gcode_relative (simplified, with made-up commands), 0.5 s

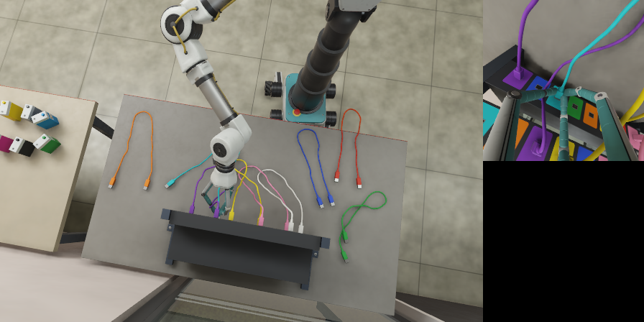R 668 -409 83, 65 -8 -76, 13 99 0, 7, tips 0 -20 198, 8 1 198, -1 2 196. Base. Camera 713 -331 1218, -20 -1 -98, -3 100 0

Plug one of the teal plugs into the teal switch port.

G91 G1 X0.4 Y-0.3 Z-0.1 A0.0 B0.0 C0.0 S33.3
M100 (thumb) 0.0 -34.5 5.8
M100 (index) 21.9 20.2 7.4
M100 (middle) -21.6 21.7 9.4
